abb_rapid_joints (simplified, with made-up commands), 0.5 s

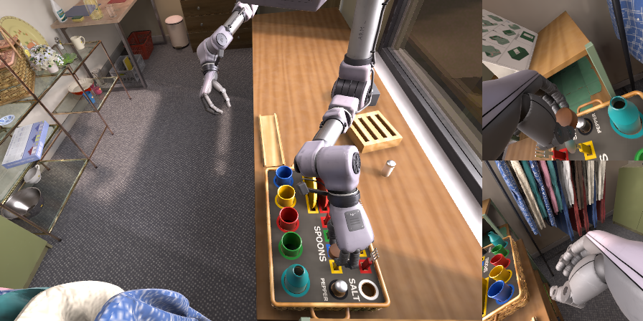R joints -59 3 139 39 -40 15, 177 -156 273, 9 72 -69, 96 -25 -13, 26, tips 15 26 125, 22 67 125, 5 67 125, -13 68 122, -33 68 109. L joints 1 5 96 -22 -68 46, 481 370 242, 4 2 -100, -75 -67 -5, 27, tips 14 -25 124, 22 -67 125, 5 -67 125, -12 -42 56, -28 -40 51. Torso joints 712. Base. Camera 751 333 851, -51 -39 -77, -52 85 -9
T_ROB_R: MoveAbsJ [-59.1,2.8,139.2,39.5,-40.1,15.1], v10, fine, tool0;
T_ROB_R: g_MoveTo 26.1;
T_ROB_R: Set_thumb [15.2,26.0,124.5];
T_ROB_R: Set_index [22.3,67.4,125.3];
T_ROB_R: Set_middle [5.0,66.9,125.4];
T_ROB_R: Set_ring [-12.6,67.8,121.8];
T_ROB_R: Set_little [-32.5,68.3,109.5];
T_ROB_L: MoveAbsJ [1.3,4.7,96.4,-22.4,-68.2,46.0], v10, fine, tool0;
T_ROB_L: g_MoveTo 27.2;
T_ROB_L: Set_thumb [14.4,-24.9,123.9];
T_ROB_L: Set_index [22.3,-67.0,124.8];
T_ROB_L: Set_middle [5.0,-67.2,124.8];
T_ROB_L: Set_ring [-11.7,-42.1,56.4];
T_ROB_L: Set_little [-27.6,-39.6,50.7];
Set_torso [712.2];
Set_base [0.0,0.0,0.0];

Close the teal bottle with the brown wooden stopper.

T_ROB_R: MoveAbsJ [-59.1,2.9,139.2,39.6,-40.1,15.2], v10, fine, tool0;
T_ROB_R: g_MoveTo 25.8;
T_ROB_R: Set_thumb [15.3,25.6,124.5];
T_ROB_R: Set_index [22.3,67.2,125.6];
T_ROB_R: Set_middle [5.0,67.2,125.4];
T_ROB_R: Set_ring [-13.0,67.7,121.8];
T_ROB_R: Set_little [-32.4,68.4,109.4];
T_ROB_L: MoveAbsJ [12.2,-2.8,81.1,-25.4,-64.0,41.3], v200, fine, tool0;
T_ROB_L: g_MoveTo 12.5;
T_ROB_L: Set_thumb [21.4,-64.9,106.9];
T_ROB_L: Set_index [20.3,-47.0,117.8];
T_ROB_L: Set_middle [5.0,-48.0,116.6];
T_ROB_L: Set_ring [-11.7,-43.1,55.4];
T_ROB_L: Set_little [-27.6,-40.6,50.7];
